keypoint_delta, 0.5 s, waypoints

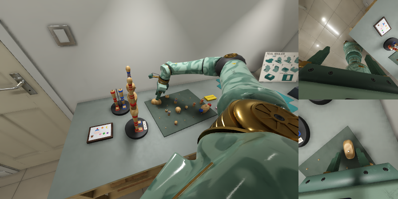R 57 472 554, -24 97 0, 2 1 100, 48. L -383 171 11, 0 100 0, 70 0 72, 110. Base. Head -46 42. Camera 551, 0 67 74, 100 0 0

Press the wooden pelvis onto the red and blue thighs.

R500548501499500500500500500 L500500500 B500500500
